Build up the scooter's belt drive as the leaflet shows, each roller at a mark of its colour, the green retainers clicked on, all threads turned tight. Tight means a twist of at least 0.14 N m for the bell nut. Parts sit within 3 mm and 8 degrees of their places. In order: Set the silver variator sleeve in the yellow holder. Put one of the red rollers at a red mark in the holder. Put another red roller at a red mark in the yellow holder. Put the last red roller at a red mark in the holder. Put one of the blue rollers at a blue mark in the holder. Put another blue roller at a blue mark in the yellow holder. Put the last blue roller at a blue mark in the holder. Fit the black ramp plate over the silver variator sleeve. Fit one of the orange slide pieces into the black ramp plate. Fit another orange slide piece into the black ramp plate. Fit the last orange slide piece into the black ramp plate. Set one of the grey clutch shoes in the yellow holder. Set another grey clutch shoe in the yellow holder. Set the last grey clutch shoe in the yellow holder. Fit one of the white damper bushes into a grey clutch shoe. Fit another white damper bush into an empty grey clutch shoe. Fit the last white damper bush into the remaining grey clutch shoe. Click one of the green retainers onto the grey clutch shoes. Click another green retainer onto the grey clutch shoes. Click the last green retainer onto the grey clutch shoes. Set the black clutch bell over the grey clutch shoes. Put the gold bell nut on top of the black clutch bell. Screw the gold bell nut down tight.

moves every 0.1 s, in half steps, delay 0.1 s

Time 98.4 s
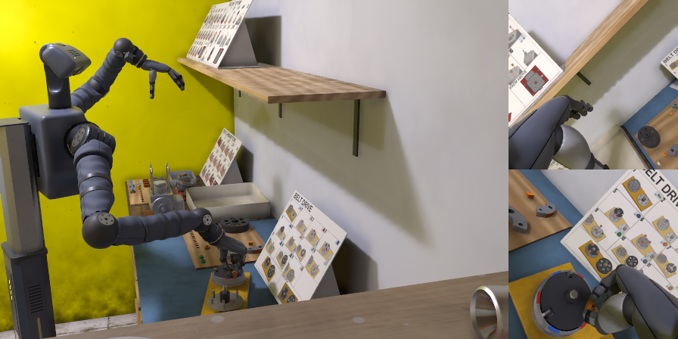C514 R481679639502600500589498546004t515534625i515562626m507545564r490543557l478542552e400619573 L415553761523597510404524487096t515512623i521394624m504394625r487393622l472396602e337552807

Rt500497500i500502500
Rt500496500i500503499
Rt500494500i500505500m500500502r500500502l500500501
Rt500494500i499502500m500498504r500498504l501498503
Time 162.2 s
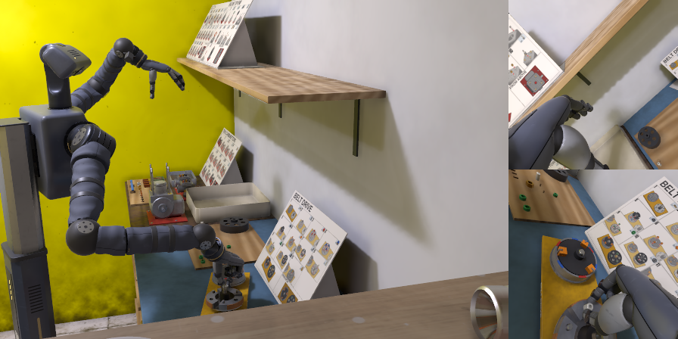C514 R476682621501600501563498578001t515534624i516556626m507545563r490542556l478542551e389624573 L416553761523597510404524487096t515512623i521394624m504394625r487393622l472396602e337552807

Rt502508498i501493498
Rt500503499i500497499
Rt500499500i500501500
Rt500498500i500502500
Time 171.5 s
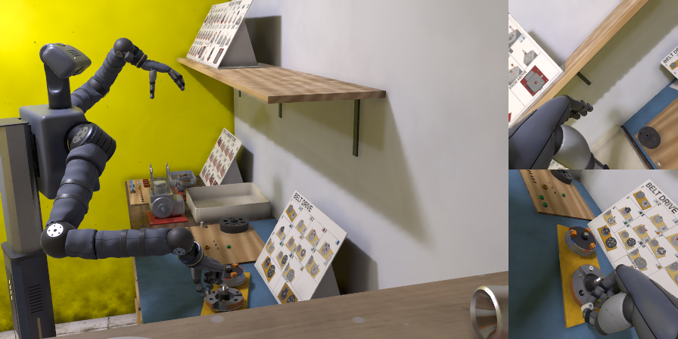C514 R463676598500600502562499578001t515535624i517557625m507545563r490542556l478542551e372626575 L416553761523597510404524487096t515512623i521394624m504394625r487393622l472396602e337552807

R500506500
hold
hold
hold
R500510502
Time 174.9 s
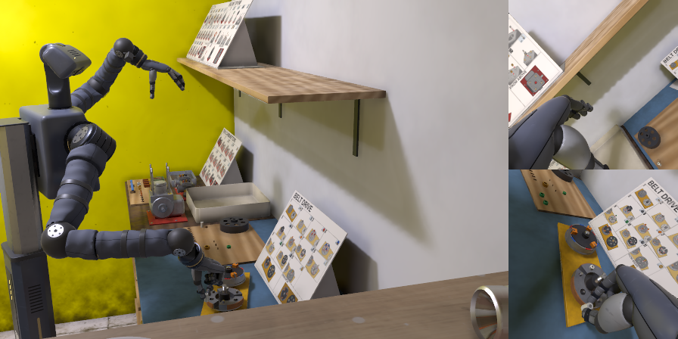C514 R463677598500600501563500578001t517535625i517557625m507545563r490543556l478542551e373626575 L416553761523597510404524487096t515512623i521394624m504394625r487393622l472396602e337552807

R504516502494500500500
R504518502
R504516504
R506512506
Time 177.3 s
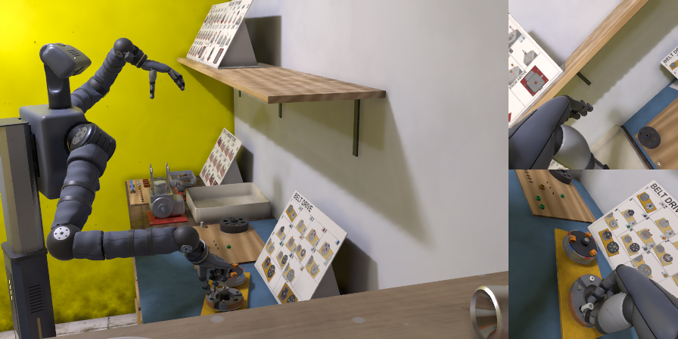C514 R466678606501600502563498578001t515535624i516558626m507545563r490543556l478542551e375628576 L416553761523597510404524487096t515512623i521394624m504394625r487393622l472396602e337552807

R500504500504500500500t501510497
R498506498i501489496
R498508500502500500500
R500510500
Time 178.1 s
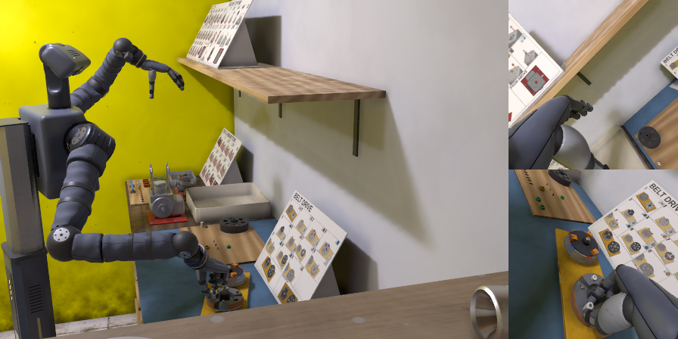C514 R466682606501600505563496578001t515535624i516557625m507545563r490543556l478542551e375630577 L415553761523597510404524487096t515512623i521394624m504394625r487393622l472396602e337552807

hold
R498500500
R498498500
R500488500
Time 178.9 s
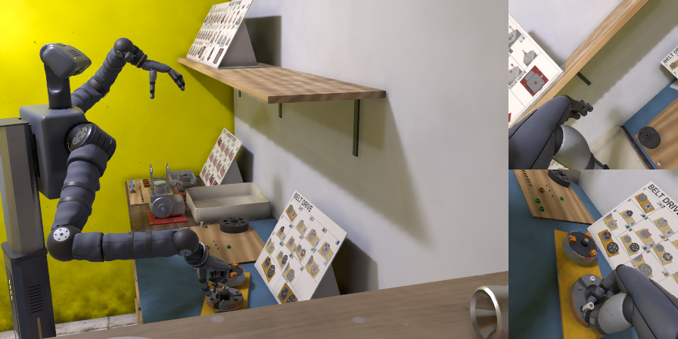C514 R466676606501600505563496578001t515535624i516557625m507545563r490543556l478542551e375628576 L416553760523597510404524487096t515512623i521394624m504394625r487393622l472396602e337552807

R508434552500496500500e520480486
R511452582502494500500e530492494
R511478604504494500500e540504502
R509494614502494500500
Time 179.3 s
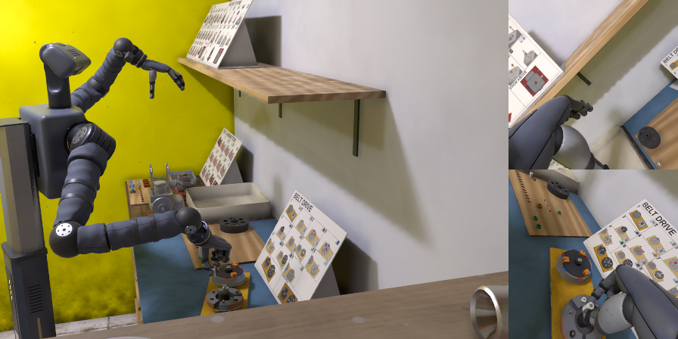C514 R468665620501600505560495580001t515535624i516557625m507545563r490543556l478542551e382626574 L416553760523597510404524487096t515512623i521394624m504394625r487393622l472396602e337552807

R507500616502494500500
R501502616502496498500
R497500616500496498500
R493500616
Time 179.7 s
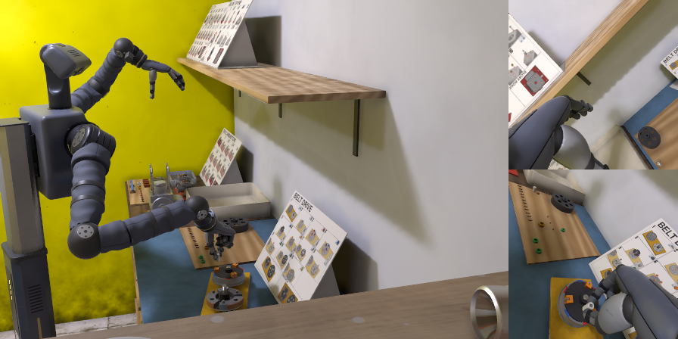C514 R469665646501600506557495582001t515535624i516557625m507545563r490543556l478542551e394628578 L416553761523597510404524487096t515512623i521394624m504394625r487393622l472396602e337552807

R489502614500498502500e558528539
R487506614e555536553
R485512614500498502500e553540564
R483520612500498504500t503510497i502490497e545546576
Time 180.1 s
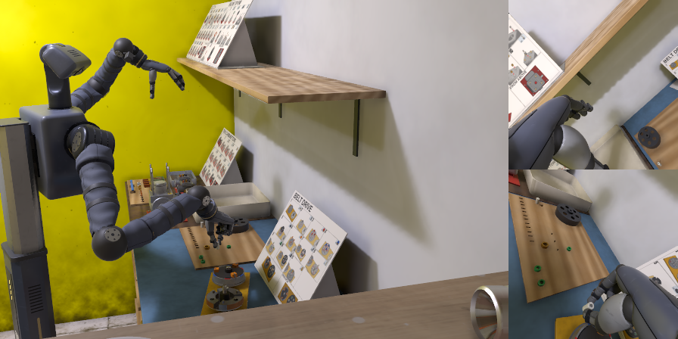C514 R466666671499600505556496583001t515535624i516557625m507545563r490543556l478542551e406635589 L416552761523597510404524487096t515512623i521394624m504394625r487393622l472396602e337552807

R483528608500500504500
R485540600500500504500
R485550588500498504500
R489556564500500504500
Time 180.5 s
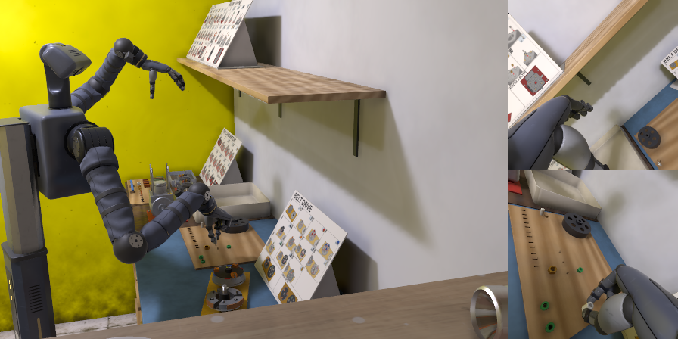C514 R462674694496600504555499584001t516535624i517557626m507545563r490543556l478542551e412645607 L416553761523597510404524487096t515512623i521394624m504394625r487393622l472396602e337552807

R492554538500500502500
R496544516
R498530504
R498516500
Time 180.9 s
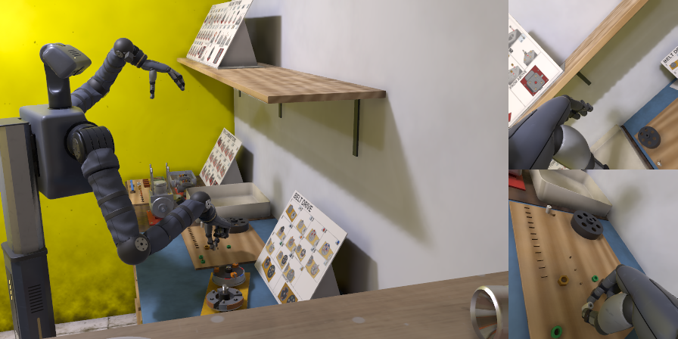C514 R461684701494600504555500584001t516535624i517557626m507545563r490543556l478542551e410649611 L416553761523597510404524487096t515512623i521394624m504394625r487393622l472396602e337552807

hold
R500500500
hold
hold
R502504498502500500500
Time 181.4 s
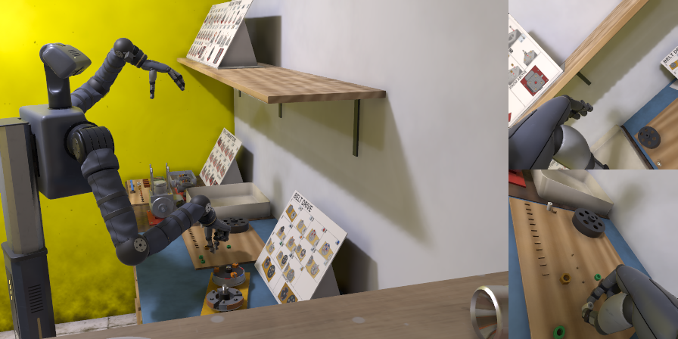C514 R461686701495600504555500584001t516535624i517557626m507545563r490543556l478542551e410649612 L416553761523597510404524487096t515512623i521394624m504394625r487393622l472396602e337552807

R504508498504500500500
R504508498504500500500
R502506500504500500500t500508498i501493498
R500504500t500503499i500497499
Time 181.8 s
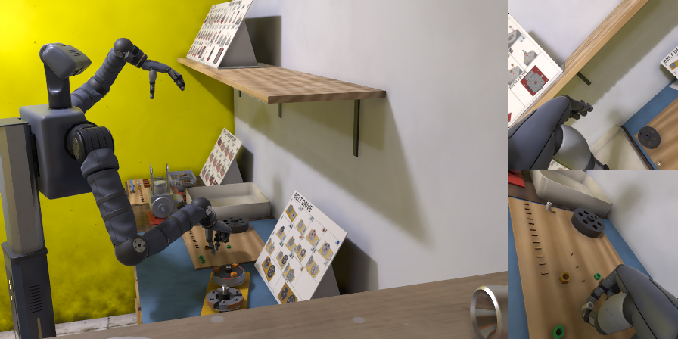C514 R461687701495600506555498584001t516535624i517557626m507545563r490543556l478542551e409649611 L416553761523597510404524487096t515512623i521394624m504394625r487393622l472396602e337552807

Rt500499500i500501500
Rt501497500i500502500
Rt501497500i500503500
Rt500496500i499504500
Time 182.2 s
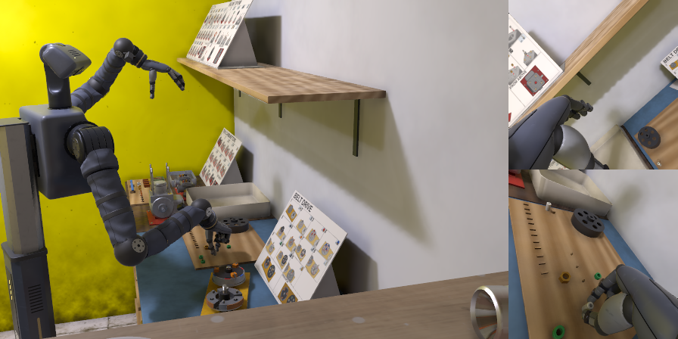C514 R461688701495600507555497584004t516533624i516559626m507545563r490543556l478542551e409649611 L416553761523597510404524487096t515512623i521394624m504394625r487393622l472396602e337552807

Rt499496500i499506500m500498503r500499502l500498504
Rt499498500m500497505r500498506l500499503
Rt499499500m499500506r500499504l501498506
Rm500500504l500499503
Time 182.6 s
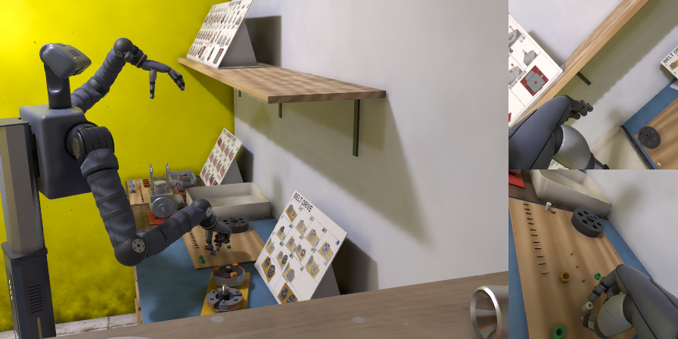C514 R461688701495600507555497584010t516529624i516565626m507543566r490541560l478541554e409649611 L416553761523597510404524487096t515512623i521394624m504394625r487393622l472396602e337552807

Rr500500502l500500503
Rm500500502l500500502
Ri500499499m500500502r500500502
Rr500500502
Rm500500502r500500502l500500501
R500498500t499499500i499502500m500500502r500500502
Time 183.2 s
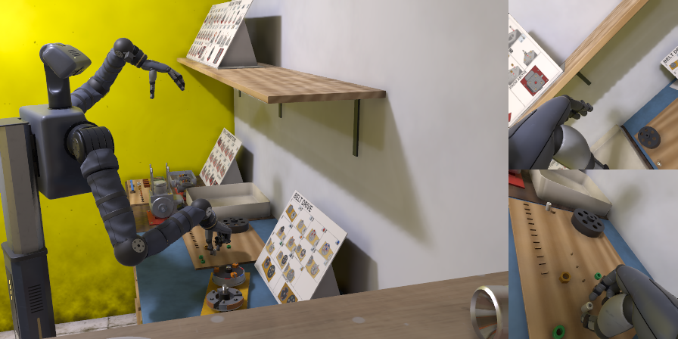C514 R461688701495600507555497584010t515529624i516565625m507543571r490541564l478540558e409649611 L416553761523597510404524487096t515512623i521394624m504394625r487393622l472396602e337552807

R500484500m499500502
R500466500500502500500t500499500m499500502r500499501
R500458500498504498500r500499501l501499501
R502460500496506496500
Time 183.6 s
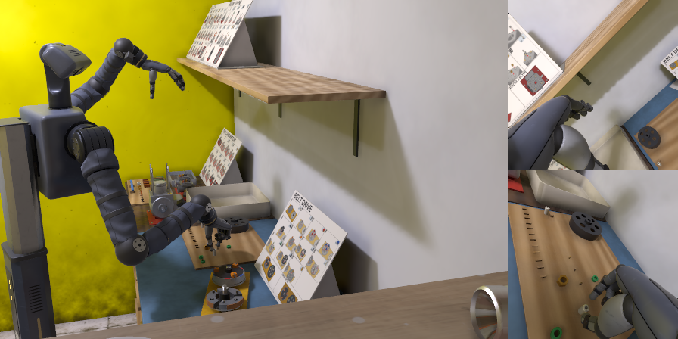C514 R461682701495600507556497583012t515528624i515567625m506543574r490540566l478539559e410648611 L416553761523597510404524487096t515512623i521394624m504394625r487393622l472396602e337552807

R502472498492510494500
R502488496490512494500
R500504498492510494500
R500512500
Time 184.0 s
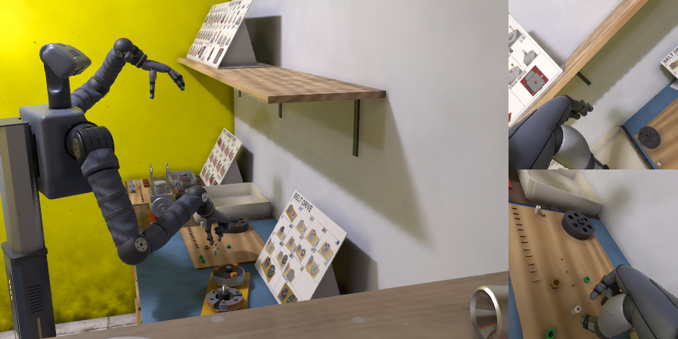C514 R462678700500600501562499578012t515528624i515567625m506543574r490540566l479539560e410649613 L416553761523597510404524487096t515512623i521394624m504394625r487393622l472396602e337552807

R500510498498502500500
R500504498
hold
hold
R496516504
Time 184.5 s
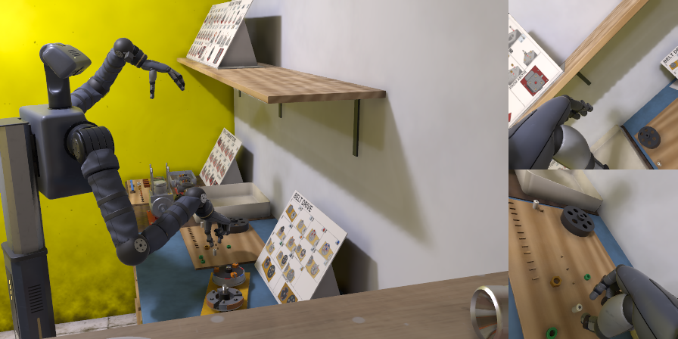C514 R462680700500600500563500578012t515528624i515567625m506543574r490540566l479539560e409649613 L416553761523597510404524487096t515512623i521394624m504394625r487393622l472396602e337552807

R492532508
R492536506
R496526502
R498514500
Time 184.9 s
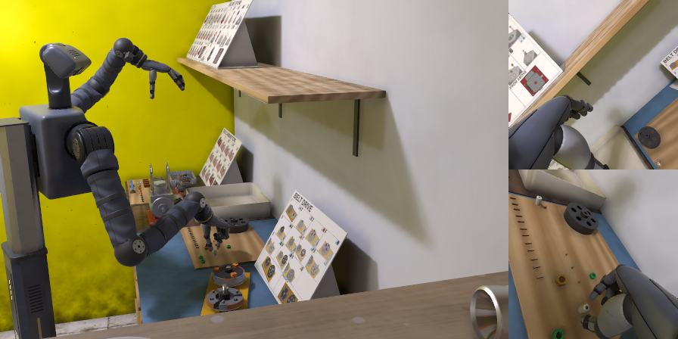C514 R461686701500600500563500578012t515528624i515567625m506543574r490540566l479539560e407651613 L416553761523597510404524487096t515512623i521394624m504394625r487393622l472396602e337552807

R500504500
hold
Rt500504500i500497500
Rt500505500i500496500
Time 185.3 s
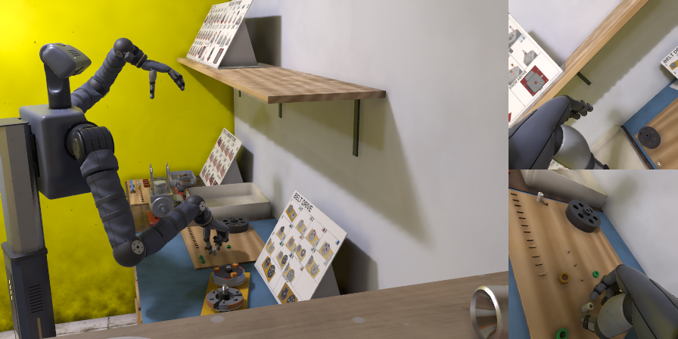C514 R461687701500600500563500578011t515528624i515566625m506543574r490540566l479539560e407651613 L416553761523597510404524487096t515512623i521394624m504394625r487393622l472396602e337552807

Rt500505500i501496500
Rt500505500i501495500
Rt499504500i500495500
Rt500504500
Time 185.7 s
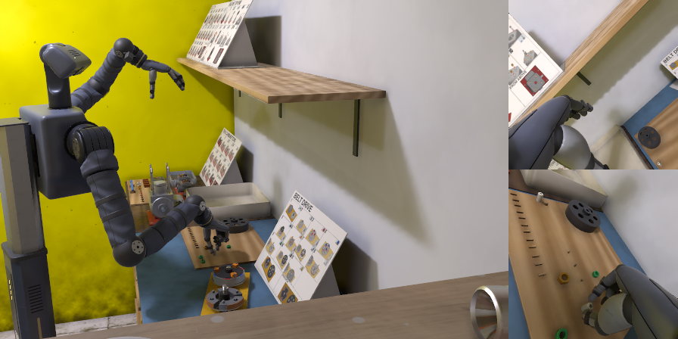C514 R461687701500600500563500578002t515535625i516561625m506543574r490540566l479539560e407651613 L416553761523597510404524487096t515512623i521394624m504394625r487393622l472396602e337552807

Rt500505500i500495500
Rt500503499i500497499
Rt501507497i501493497m500500498r500500498l500501498
Rt501510496i502490496m501500497r500500497l501500497
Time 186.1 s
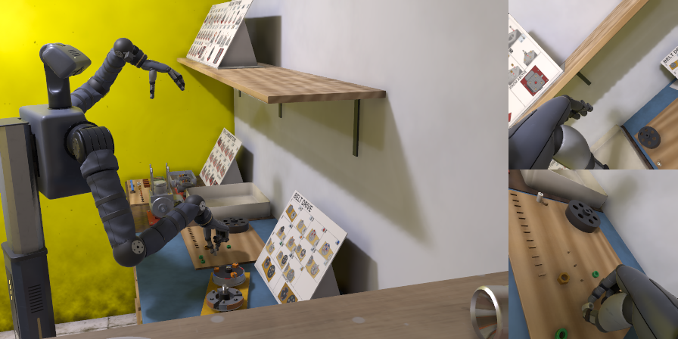C514 R461687701500600500563500578000t515536625i516559625m506543574r490540566l479539559e407651613 L416553761523597510404524487096t515512623i521394624m504394625r487393622l472396602e337552807

Rl501500497
Rm500500497r500500497l501500497
Rm500500497r500500497
Rm500500497l500500498
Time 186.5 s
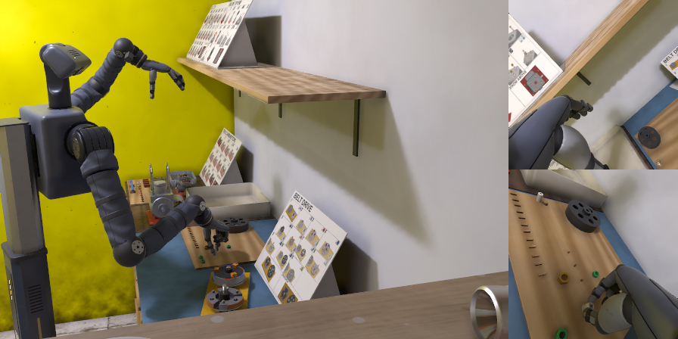C514 R461687701500600500563500578000t515536624i516559625m506544570r491540562l479539555e407651613 L416553761523597510404524487096t515512623i521394624m504394625r487393622l472396602e337552807

Rm500500497r500500497l500500498
R500496500
R500478498m500500497r500501497l500501498
R502454492
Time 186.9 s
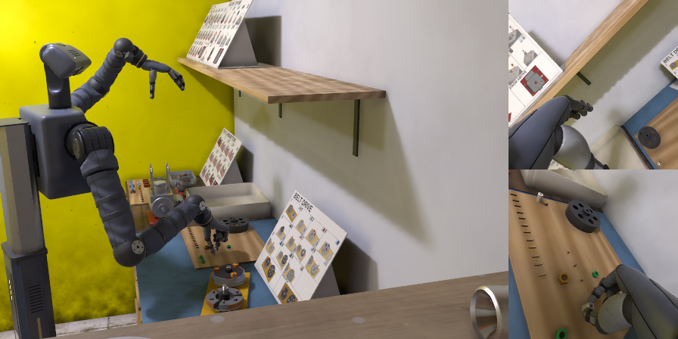C514 R461685701500600500563500578000t515536624i516559625m507544566r491540559l479540553e407650613 L416553761523597510404524487096t515512623i521394624m504394625r487393622l472396602e337552807

R508434470m500500497l500501498
R513424442m500501498r499501499e516474456
R517436416
R521456398
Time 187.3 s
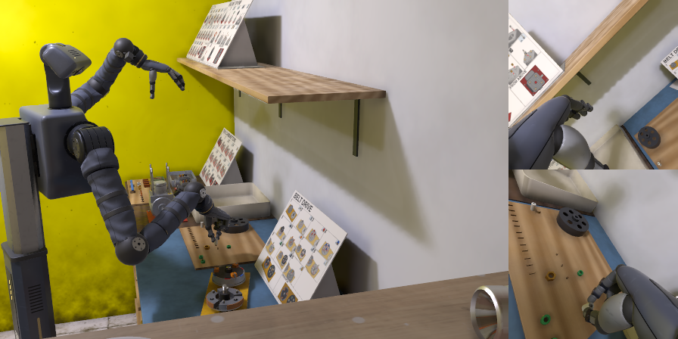C514 R464670690500600500563500578000t515536624i516559625m507544564r490541557l479541551e410645604 L416553761523597510404524487096t515512623i521394624m504394625r487393622l472396602e337552807

R523472388m500501499r500501499l500501499
R521482386502498500500e465446416
R517488384e453452426
R515492384500498500500e449456436
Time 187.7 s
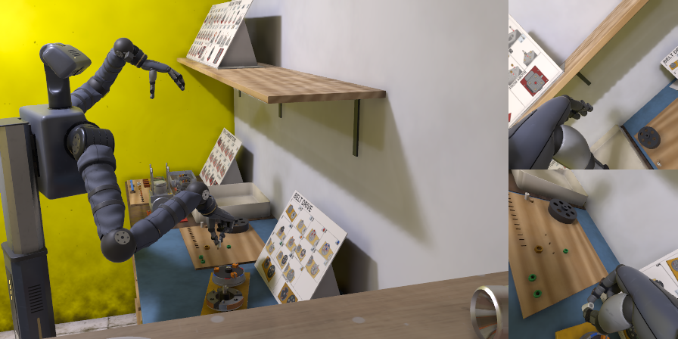C514 R468666665500600502562499578001t515536624i516559625m507545563r490542556l478542551e403633585 L416553760523597510404524487096t515512623i521394624m504394625r487393622l472396602e337552807

R509496384500496498500e442464449
R501498382500496498500e436472459
R493500382e432478469
R491500382498500498500e434482479
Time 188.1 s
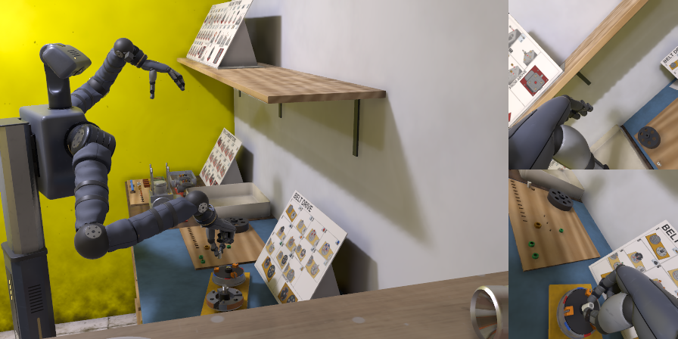C514 R469665639501600502560498580001t515536624i516559625m507545563r490542556l478542551e389627576 L416553761523597510404524487096t515512623i521394624m504394625r487393622l472396602e337552807

R487502382
R487508386498502498500
R489520398498504500500
R489534414500504500500
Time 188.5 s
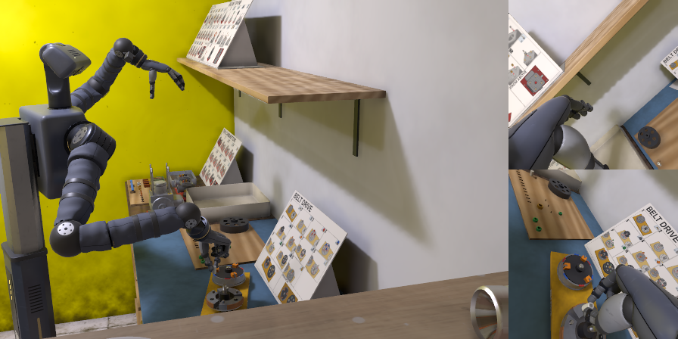C514 R467667614503600502561497579001t515536624i516559625m507545563r490542556l478542551e377624573 L416553761523597510404524487096t515512623i521394624m504394625r487393622l472396602e337552807

R493544442
R498546472
R500532490
R498518498
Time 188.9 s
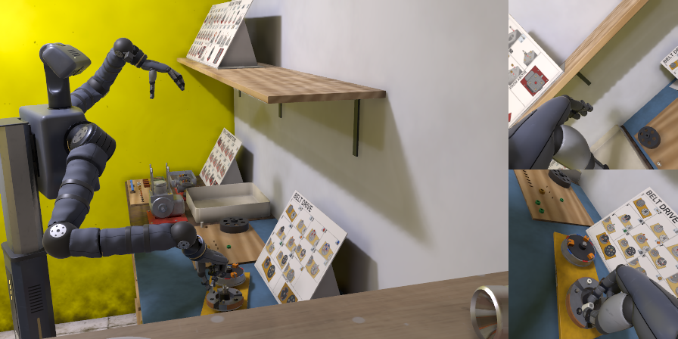C514 R466676606503600502562497578001t515536624i516559625m507545563r490542556l478542551e374626575 L416553760523597510404524487096t515512623i521394624m504394625r487393622l472396602e337552807

R500510500498502500500
R500508500
hold
hold
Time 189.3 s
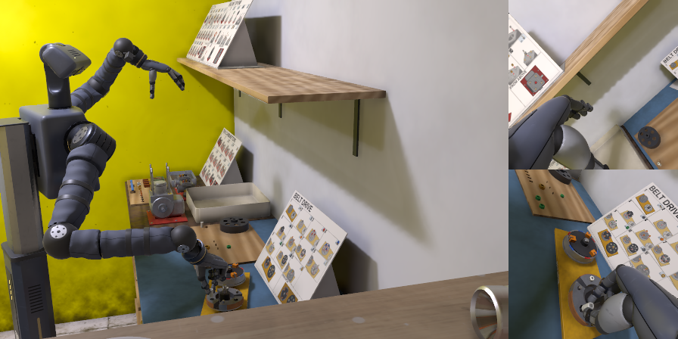C514 R466678606503600501563497578001t515536624i516559625m507545563r490542556l478542551e374627575 L416553761523597510404524487096t515512623i521394624m504394625r487393622l472396602e337552807

hold
R500504502
R502508502
R502510502t502509497r500501500
R500510500
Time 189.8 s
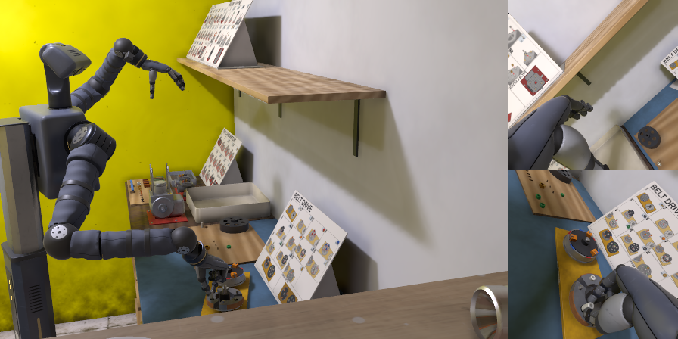C514 R466679606503600501563497578001t515536624i516559625m507545563r490542556l478542551e374627576 L416553761523597510404524487096t515512623i521394624m504394625r487393622l472396602e337552807

R500514500
R500516500
hold
hold
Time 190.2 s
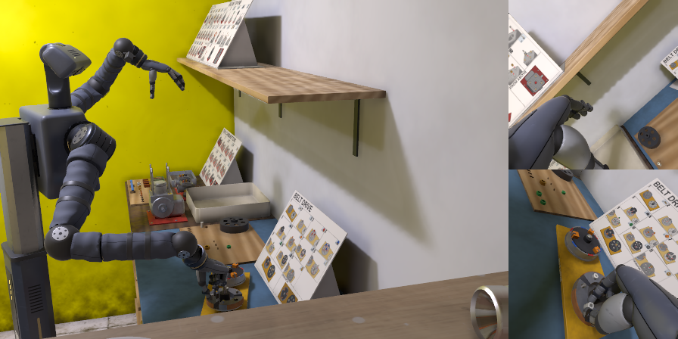C514 R466682606503600501563497578001t516536624i516559625m507545563r490543556l478542551e374628576 L416553761523597510404524487096t515512623i521394624m504394625r487393622l472396602e337552807

R500500500
hold
Rt501507498i501493498
Rt500502499i500498499
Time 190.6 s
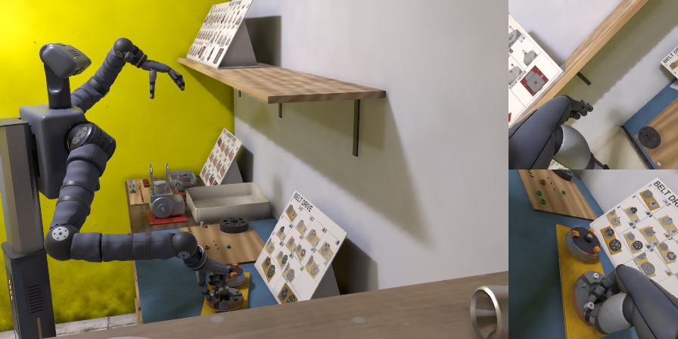C514 R466682606503600501563497578001t516536624i516559625m507545563r490543556l478542551e374628576 L416553761523597510404524487096t515512623i521394624m504394625r487393622l472396602e337552807

Rt500499500i500501500
Rt500498500i500502500
Rt500497500i500503500
Rt500497500i500503500
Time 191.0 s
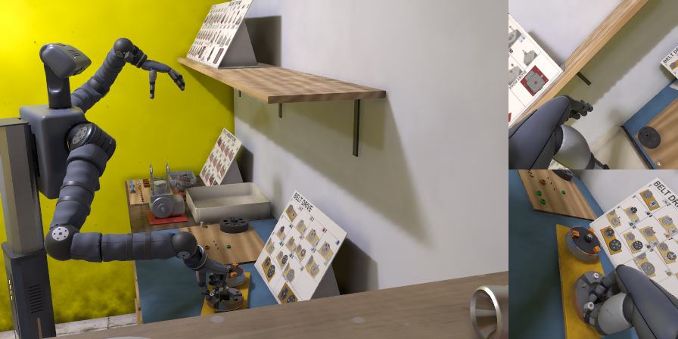C514 R466682606503600501563497578004t515534624i516561625m507545563r490543556l478542551e374628576 L416553761523597510404524487096t515512623i521394624m504394625r487393622l472396602e337552807

Rt500496500m500500502r500499501l500499501
Ri499501500m500501504r500498504l501497503
R500496500t500496500i499503500m500497505l500499504
R500480502m500498507r500499507l500499503
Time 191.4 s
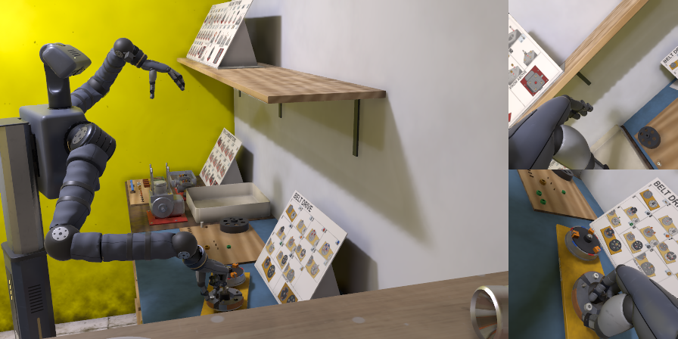C514 R466682606503600501563497578009t515530624i515564625m507545566r490541559l479539553e374628576 L416553761523597510404524487096t515512623i521394624m504394625r487393622l472396602e337552807

R500458506m500499504l500500505
R500438522500500502500t500499500m499501504r500500504
R500426542m500500502r500500502l501500504
R503432568500500504500m500499503r500500502
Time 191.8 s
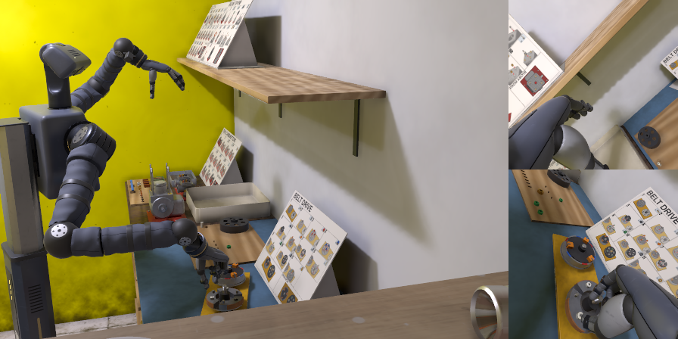C514 R466669611502600501563498578012t515528624i515566625m506544572r490541565l479539558e375625574 L416553760523597510404524487096t515512623i521394624m504394625r487393622l472396602e337552807

R505446590500500506500m500500502
R503464604500502508500m500500502
R503476608498502508500
R503484610498504506500
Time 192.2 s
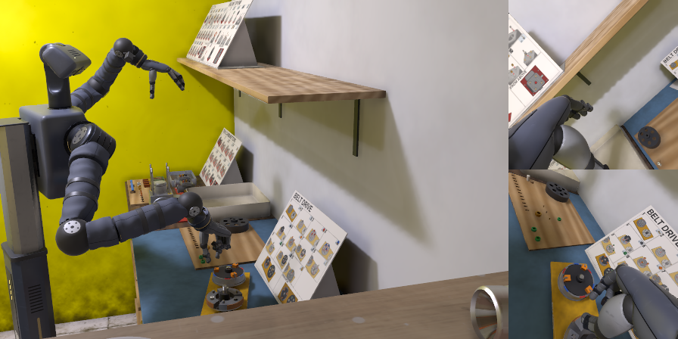C514 R466660632497600500563502577012t515528624i515566625m507543574r490541566l479539559e387623573 L416553761523597510404524487096t515512623i521394624m504394625r487393622l472396602e337552807

R501490610500504506500
R499494612500504506500
R499498612500506506500
R497500612500508506500
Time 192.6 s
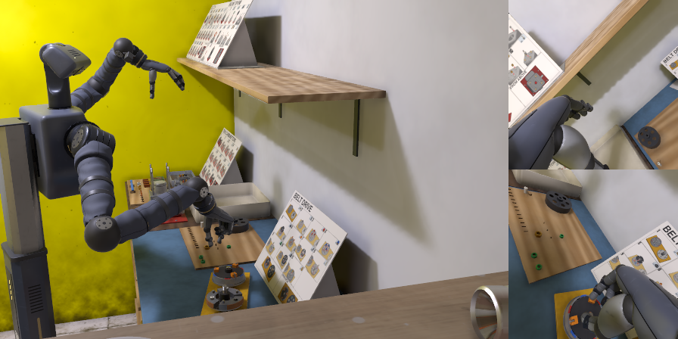C514 R466659657492600499566506575012t515528624i515566625m507543574r490541566l479539559e406622577 L416553761523597510404524487096t515512623i521394624m504394625r487393622l472396602e337552807

R495500612500510504500
R491502610500512504500e569542575
R487504610500512502500e551562594
R483508612500510500500
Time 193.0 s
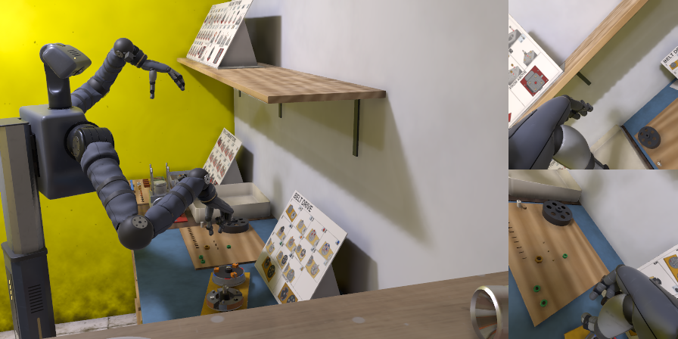C514 R464660681489599498572509569012t515528624i515566625m507543574r490541566l479539559e421630593 L416553761523597510404524487096t515512623i521394624m504394625r487393622l472396602e337552807

R479510612500510500500
R477510610500510498500
R475510608500508498500
R475514608500506496500
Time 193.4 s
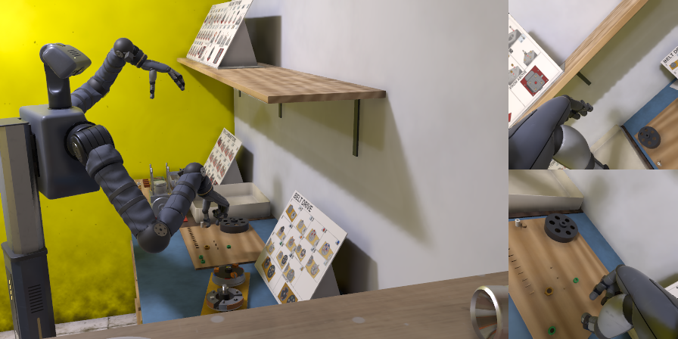C514 R459662705490599498576509564012t515528624i515566625m507543574r490541566l479539559e426641618 L416553761523597510404524487096t515512623i521394624m504394625r487393622l472396602e337552807

R475516608500506496500
R475516606500504496500
R475516606500504494500
R475518606502504494500
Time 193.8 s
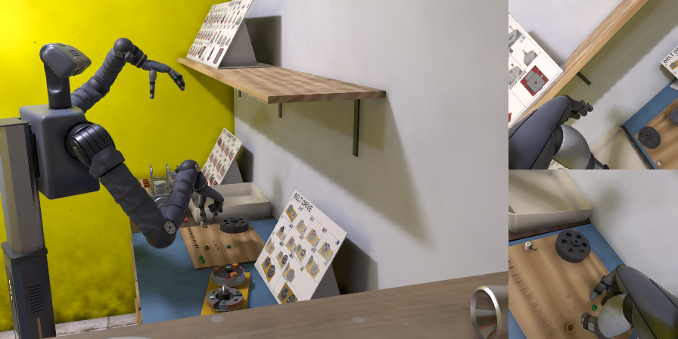C514 R454666729493600498579507561012t515528624i515566625m507543574r490541566l479539559e426646641 L416553761523597510404524487096t515512623i521394624m504394625r487393622l472396602e337552807

R475520606502502494500
R475522606502502494500e497490586
R475522604502502494500e505480580
R477526598e495482576
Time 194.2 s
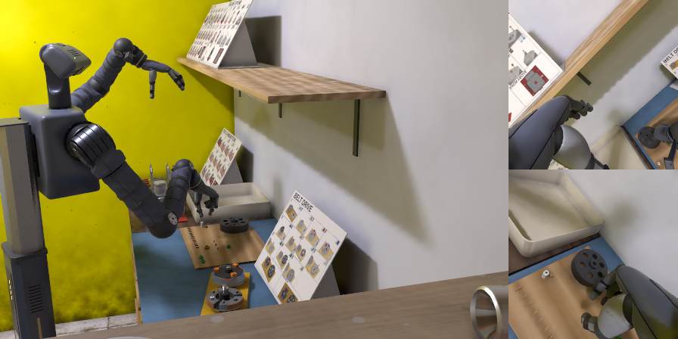C514 R448670752497600499580503560012t515528624i515566625m507543574r490541566l479539559e424645661 L416553761523597510404524487096t515512623i521394624m504394625r487393622l472396602e337552807

R479530588502500496500
R483530572502500496500
R487528554502502496500
R492526532
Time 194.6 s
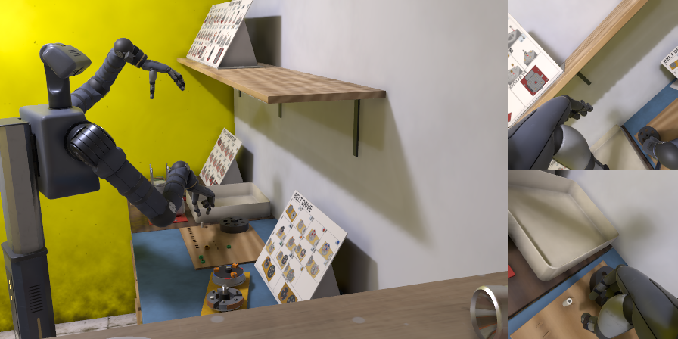C514 R444677769500600499581501559012t515528624i515566625m507543574r490541566l479539559e420642675 L416553761523597510404524487096t515512623i521394624m504394625r487393622l472396602e337552807

R496522516
hold
R500504500
hold
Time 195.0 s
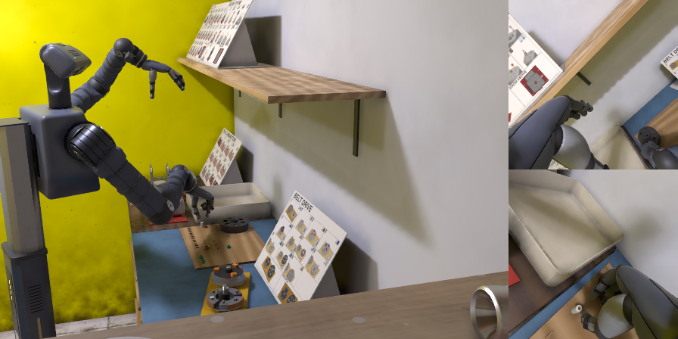C514 R444680771500600500581500559012t515528624i515566625m507543574r490541566l479539559e418642676 L416553761523597510404524487096t515512623i521394624m504394625r487393622l472396602e337552807

hold
R494516504
R490534506
R492536504
R498526502
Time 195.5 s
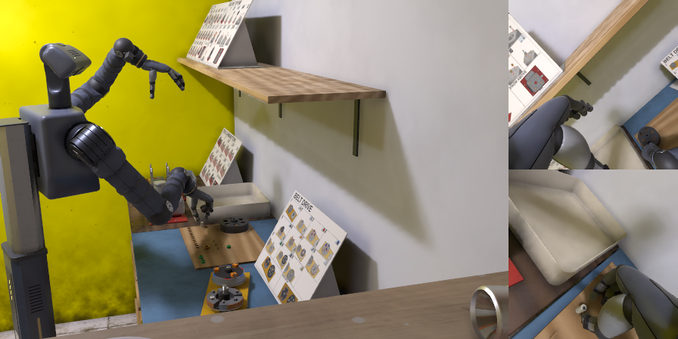C514 R442684772500600500581500559012t515528624i515566625m507543574r490541566l479539559e416643677 L416553761523597510404524487096t515512623i521394624m504394625r487393622l472396602e337552807

R500514500
hold
hold
Rt500503500i500496500
Rt500504500
